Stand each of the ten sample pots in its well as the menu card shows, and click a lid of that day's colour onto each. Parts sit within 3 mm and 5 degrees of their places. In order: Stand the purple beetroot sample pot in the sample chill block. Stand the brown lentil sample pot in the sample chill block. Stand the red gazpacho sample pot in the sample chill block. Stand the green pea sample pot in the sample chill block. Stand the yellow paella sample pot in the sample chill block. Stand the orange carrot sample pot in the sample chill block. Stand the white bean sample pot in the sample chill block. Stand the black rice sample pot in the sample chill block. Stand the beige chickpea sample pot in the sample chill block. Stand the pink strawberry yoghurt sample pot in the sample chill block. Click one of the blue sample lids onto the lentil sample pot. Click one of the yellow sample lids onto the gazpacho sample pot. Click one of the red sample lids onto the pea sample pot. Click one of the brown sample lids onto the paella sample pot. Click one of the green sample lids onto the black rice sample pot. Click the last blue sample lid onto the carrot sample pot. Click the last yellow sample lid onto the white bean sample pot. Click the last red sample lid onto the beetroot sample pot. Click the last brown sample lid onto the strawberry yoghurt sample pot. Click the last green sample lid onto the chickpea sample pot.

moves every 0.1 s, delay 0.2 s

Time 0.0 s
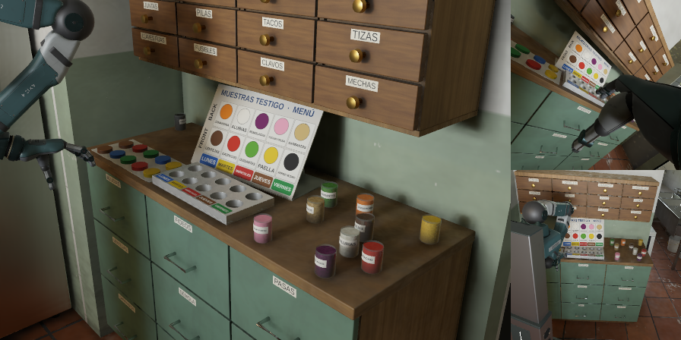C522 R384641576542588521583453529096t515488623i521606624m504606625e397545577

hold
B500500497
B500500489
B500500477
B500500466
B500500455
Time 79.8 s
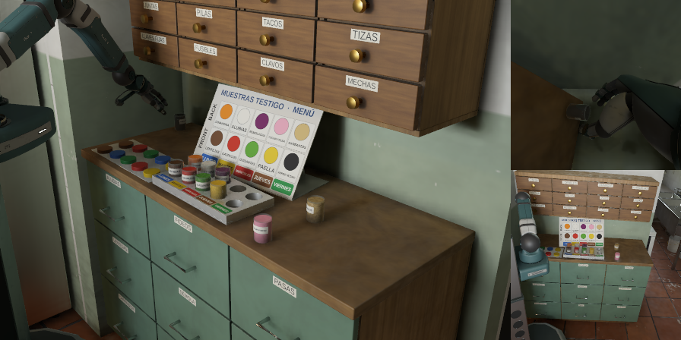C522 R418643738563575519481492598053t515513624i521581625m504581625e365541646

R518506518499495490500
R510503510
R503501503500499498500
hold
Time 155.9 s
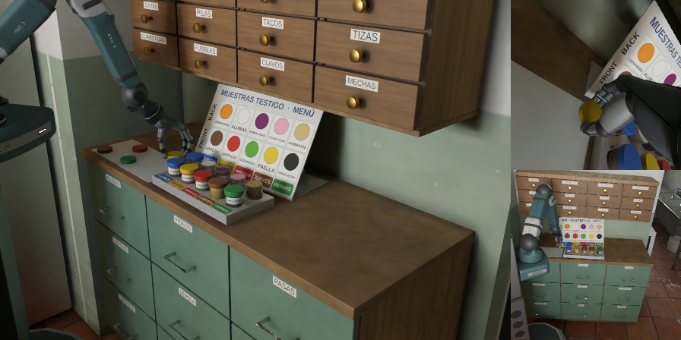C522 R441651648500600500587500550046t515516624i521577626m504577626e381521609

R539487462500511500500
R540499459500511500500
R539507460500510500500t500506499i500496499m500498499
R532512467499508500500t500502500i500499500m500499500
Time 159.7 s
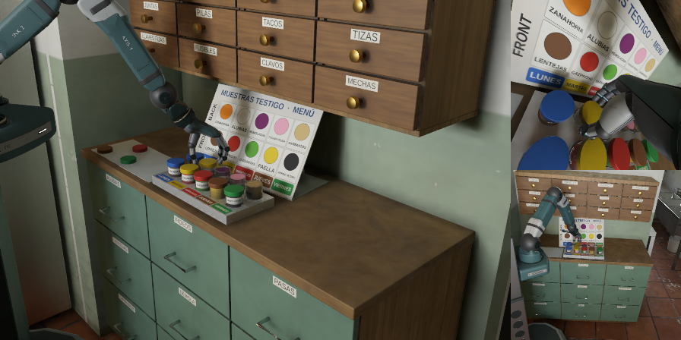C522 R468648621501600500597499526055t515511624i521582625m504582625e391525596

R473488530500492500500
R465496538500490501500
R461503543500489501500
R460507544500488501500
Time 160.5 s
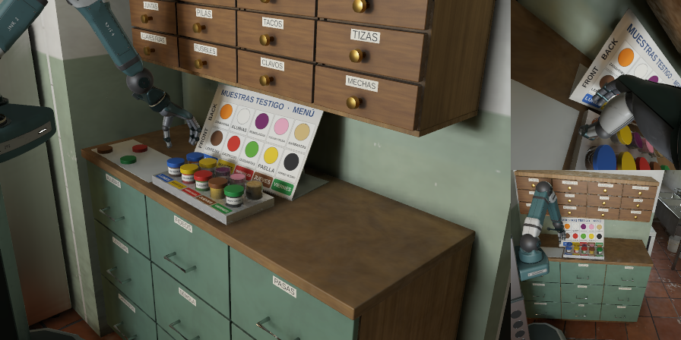C522 R444644647501600500587499549057t515510624i521583625m504583626e379518606

R460512545501488500500
R459512544501487500500
R459513544500487500500
R459513544500487501500
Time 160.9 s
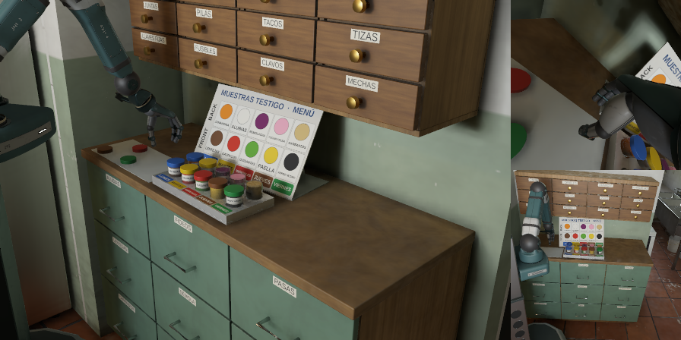C522 R428649665500600500577500564057t515510624i521583625m504583626e375519615

R459514544500488501500
R461513542501488500500
R467512535501490500500
R475509526501493500500
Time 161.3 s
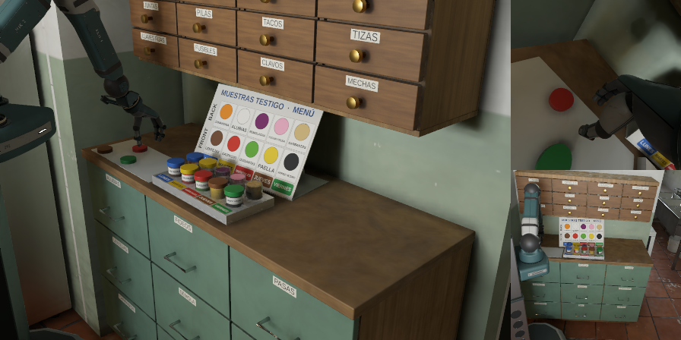C522 R412655682500600499564501577057t515510624i521583625m504583626e370523625

R485505515
R493502506500499501500
hold
R499500500500500500500
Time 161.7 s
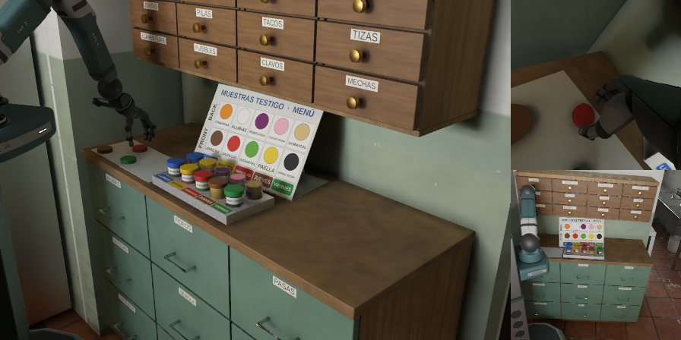C522 R403658691500600500557500582057t515510624i521583625m504583626e367527632

hold
R500505499
R501511499
R501514499
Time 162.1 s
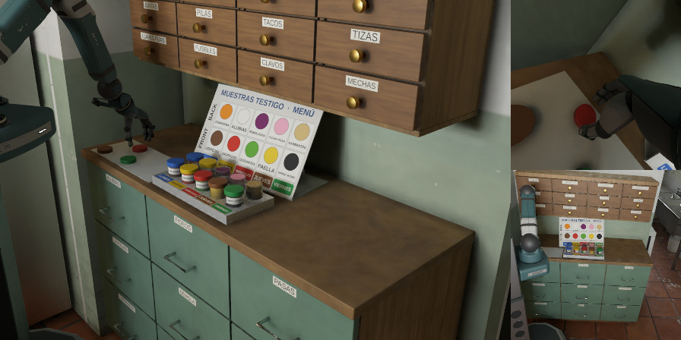C522 R403658691500600500557500582057t515510624i521583625m504583626e367527633

R500513499t500506500i500494500m500494500
R500509500t500512500i500488500m500487500
R500505500t500512500i500488500
Rt500501500i500501500m500501500
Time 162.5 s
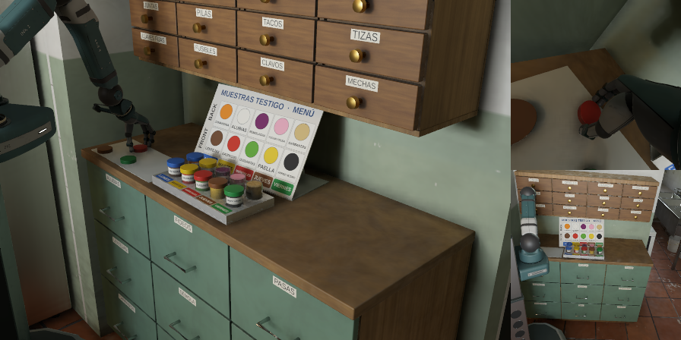C522 R403663691500600500557500582051t515513624i521579625m504579626e369530635

Rt500505499i500500499m500502499
Rt501508499i500498499m500501499
hold
R500500499t501508499i499494499m500496499
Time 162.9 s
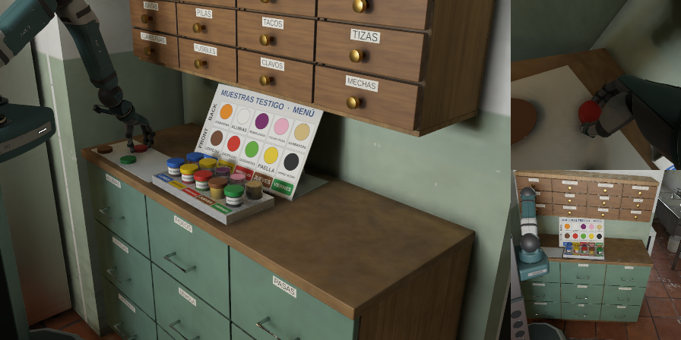C522 R403664691500600500557500582047t515515624i521578625m504577625e369531635

R500493499
R502483497500501500500
R508473490500503500500
R516470482500505500500
R525474473500508500500
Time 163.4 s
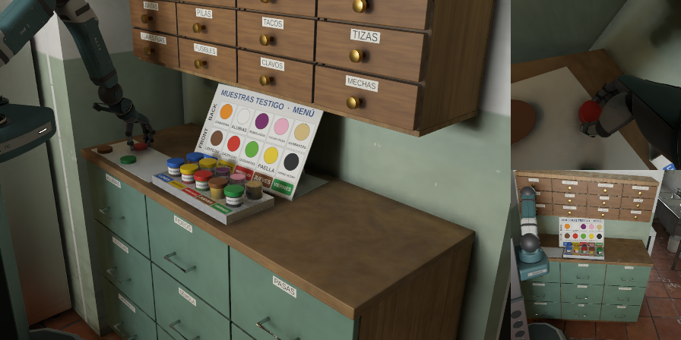C522 R403661690500600500558500582046t516516624i521577625m504576625e368529634

R532479465500510500500
R536484460500511500500
R538487459500512500500
R539490458500512500500
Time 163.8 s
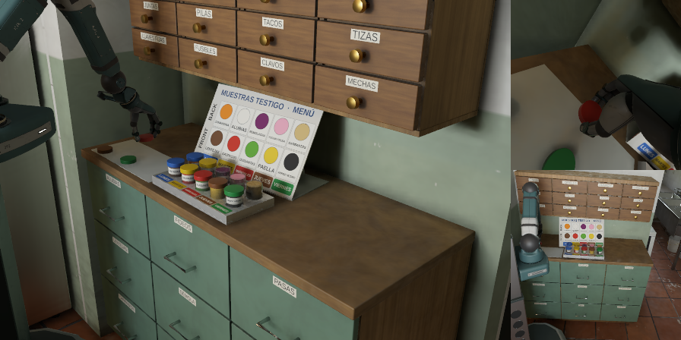C522 R412650681500600500566500575046t516516624i521577625m503576625e368521624

R539492457499512500500t499508499i500495500m501498500
R539493457499512500500
R539492458500512500500
R539493457500512500500
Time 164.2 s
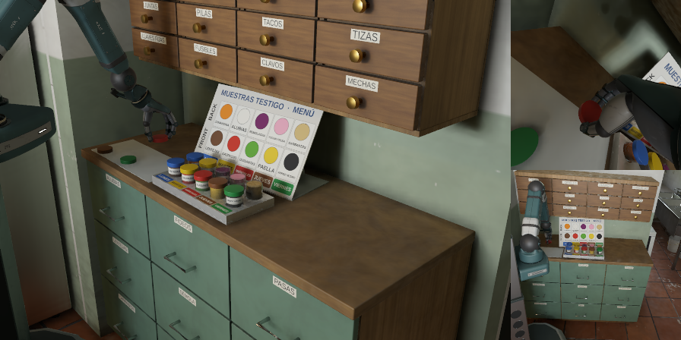C522 R428646664500600500578500563046t515516624i521577625m504576625e373517614

R539493456500512500500
R539494456500511499500
R539494456499511500500
R539495457499511500500
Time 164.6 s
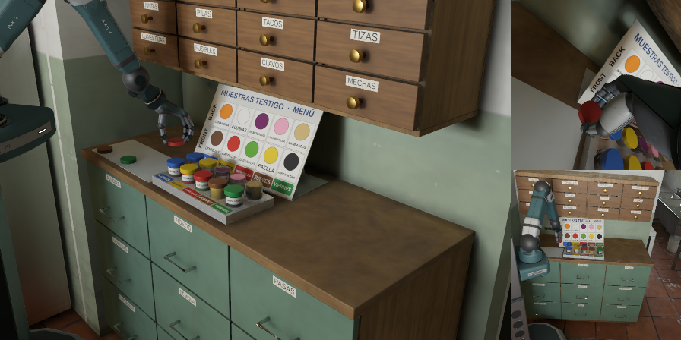C522 R443643648499600500588500548046t514516624i521577625m504577625e377517606

R538495457500511500500
R538497457500510499500
R538499457500510499500t502508499
R538504457500509500500
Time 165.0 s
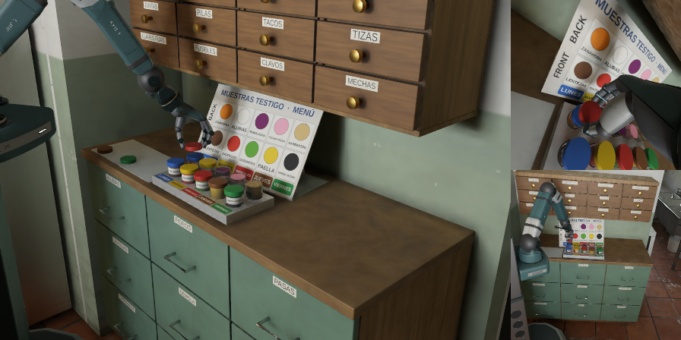C522 R459641631499600500594501534046t514516624i521577625m504577625e382518599

R536508460500509499500t501506500i500496500
R529512467500507499500t499502500i500498500m500499500
R520513477500504499500t499500500i500499500
R511508488
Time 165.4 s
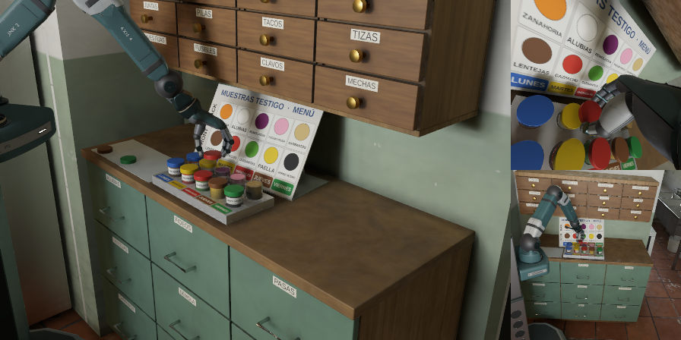C522 R474642615499600500598501520046t515516624i521577626m504577625e390523593

R504503495
R500500498500500500500
Rt500502500
hold
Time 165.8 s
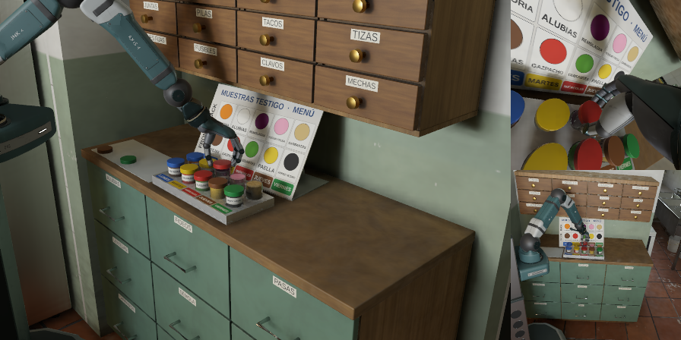C522 R480645609500600500599500517048t515514624i521577626m504577625e394527590

Rt500503500
R500500500
R501502500502503500500t500504500
R501504499504505500500
R500507499503504500500t499504499
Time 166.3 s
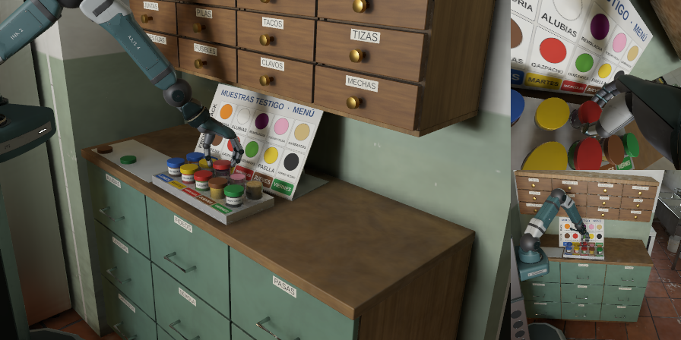C522 R480645608500600500599500517048t515515625i521577626m504577625e394527590

R500510500t501508499i500495499m500498499
R500511500t502521496i499486497m500493498
R500511500t504534491i499478495m500488497
R500511500t504538488i499475493m500487496
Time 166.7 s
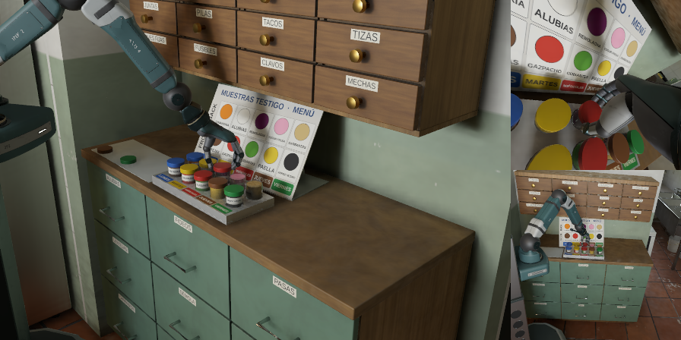C522 R480648608500600503599500512047t514516624i521577626m504577625e395529590

R499513500t504538488m501487497
R499513499i499476494
Rt504538488
hold
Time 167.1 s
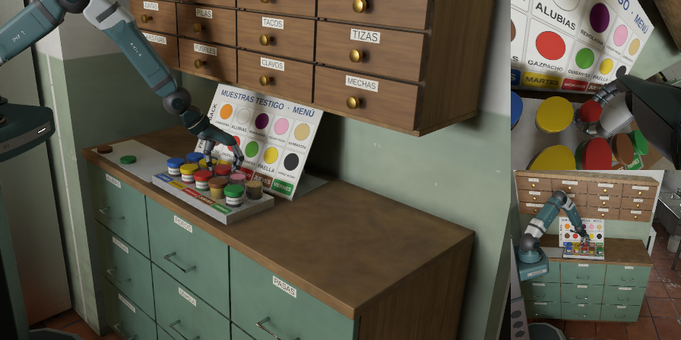C522 R480650609501600504599499512043t515517624i522575625m503575624e397530591

hold
R499506500
R499502500t502530492i498482496m500491498
R500501500t501510498i499494499m500496499
R500501500t500499500i500501500m500501500
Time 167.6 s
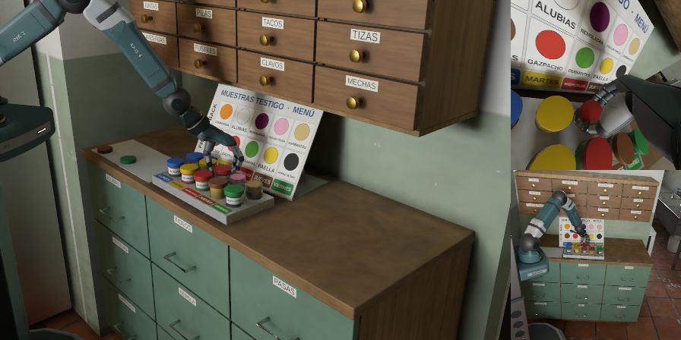C522 R480650608501600504599499512043t515517624i522575625m504575624e396530590

R499501500t500497500i501503500m500503500
R499501500t500496500i501505500m500505500
Rt500495500i500506500m501506500
Rt500497500i499503500m501504500
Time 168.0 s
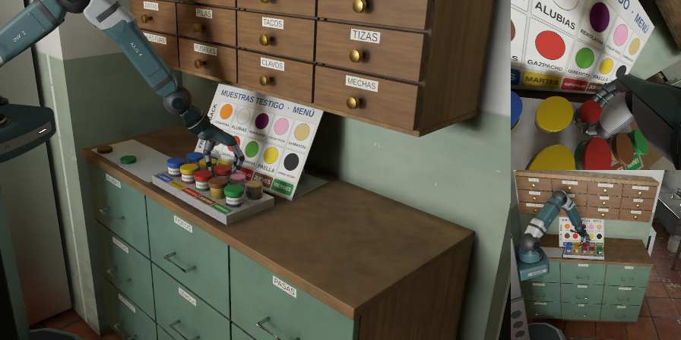C522 R480650608500600503599499512048t515514624i522577625m504577625e396530590

R500498500t501500500m500501500
R499490501t500501500i499499500
R496481503t500499500i499501500m500501500
R488476509500498500500t500499500
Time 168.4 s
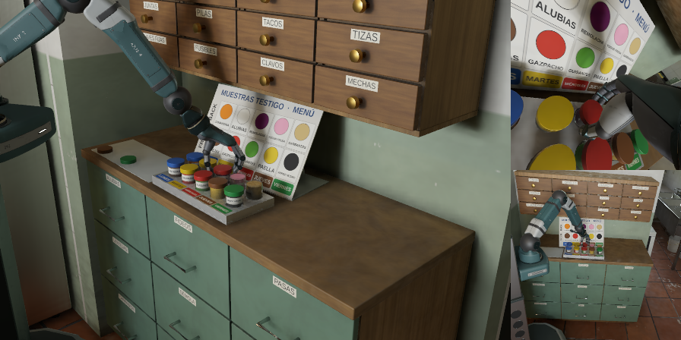C522 R480650608500600503599500512056t515511624i522582625m504582625e396530590

R479477516500496500500
R467484525500494500500
R458492532500492501500
R454499535499490501500
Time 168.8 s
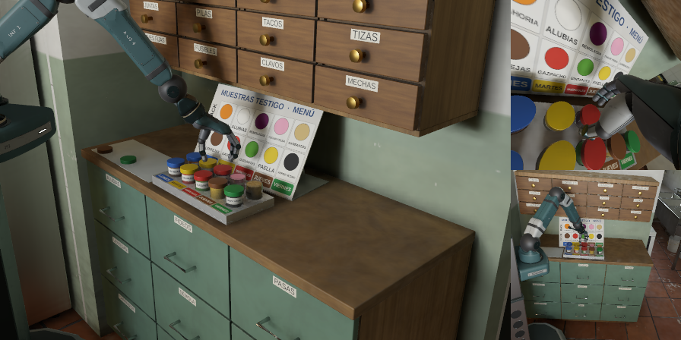C522 R475642612500600504599499514057t515511624i521583625m504583625e390523591

R454502537499489500500
R454505537500489500500
R453506537500489500500
R453508537500488500500
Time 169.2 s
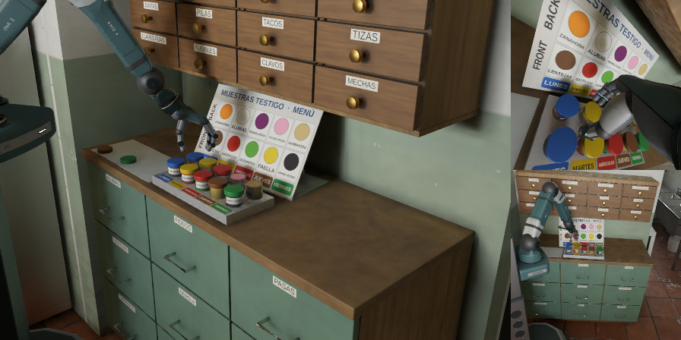C522 R457640625500600503596500527057t515511624i521583625m504583625e381516596

R453508538500487500500
R453509538500487501500
R453509538500487501500
R453510538500486501500
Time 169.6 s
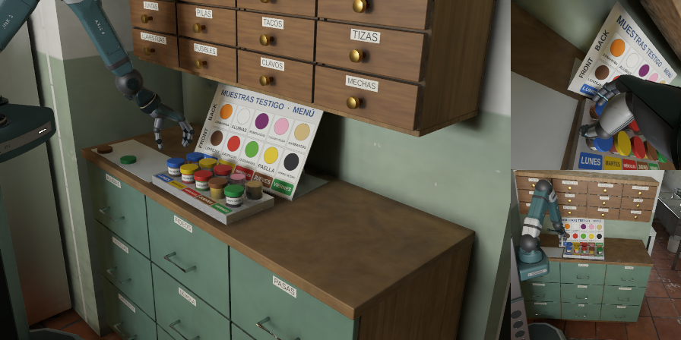C522 R438643639500600502590499543057t515511624i521583625m504583625e375514603

R452510538500486500500
R452510538500485500500
R452510538500485500500
R452511538500485500500
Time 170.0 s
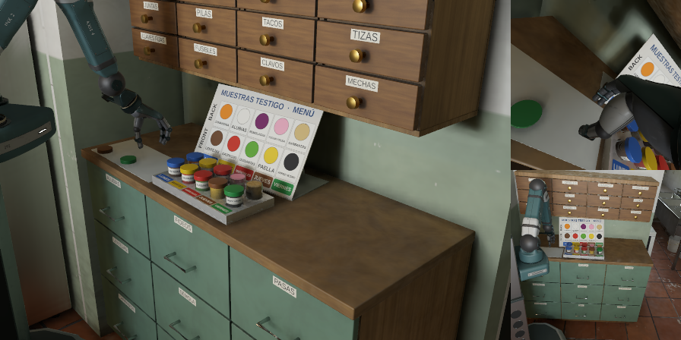C522 R420647654500600501580500560057t515511624i521583625m504583625e370514610

R451511538500485500500
R451511538500485500500
R451511538500485500500
R451512537500485500500
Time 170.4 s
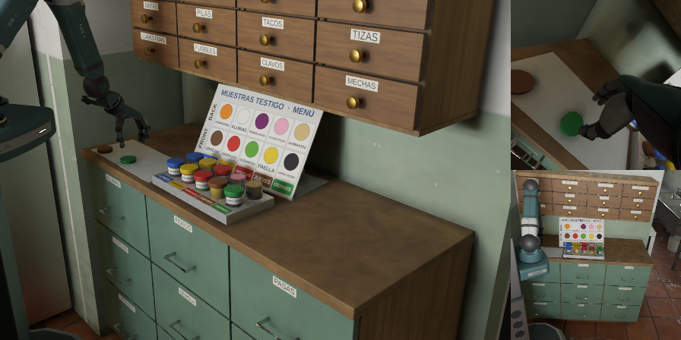C522 R401651668500600500565500576057t515511624i521583625m504583625e365516620

R452512536500485500500
R460510530500488500500
R470508522500492501500
R482505513500496501500
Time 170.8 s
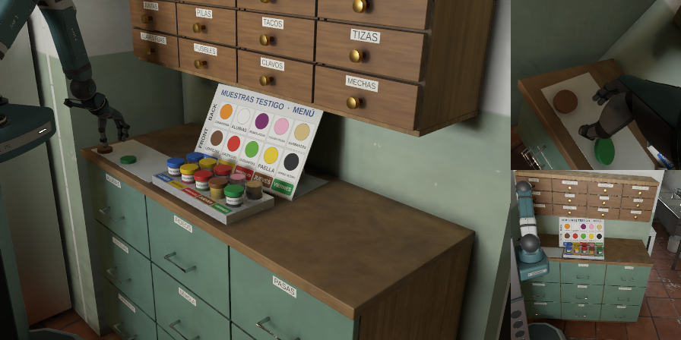C522 R382656682500600500547500588057t515511624i521583625m504583625e358520630

hold
hold
hold
hold
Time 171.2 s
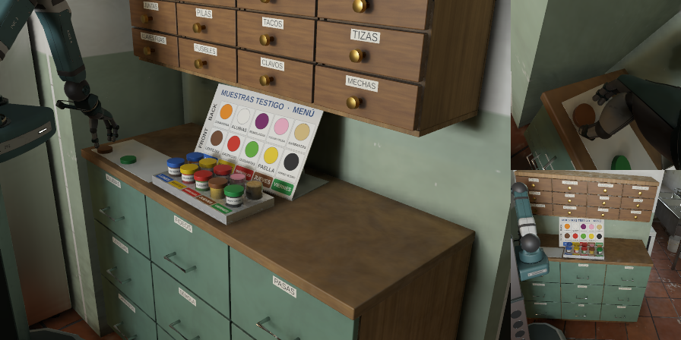C522 R374658688500600499540501591057t515511624i521583625m504583625e354522634

hold
R500506500
R501512499
R501515499
R501513500t500507500i500494500m500495500
